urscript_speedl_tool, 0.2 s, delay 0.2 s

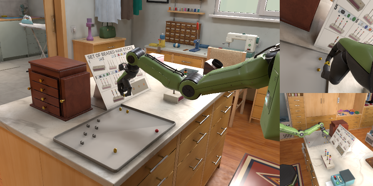R -51 460 1131, 15 98 -16, -57 22 79, 1, tips 18 34 106, 18 57 108, 7 44 64, -10 42 58. Base. Camera 551, 1 36 93, 100 -4 0

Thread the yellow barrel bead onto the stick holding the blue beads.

speedl(in_tool([-0.217, 0.039, -0.063, 0.07, 0.06, 0.64]), a=5)
rq_move(255)
set_thumb([0.000, 0.000, 0.000])
set_index([0.000, 0.000, 0.000])
set_middle([0.000, 0.000, 0.000])
set_ring([0.000, 0.000, 0.000])
set_base([0.000, 0.000, 0.00])
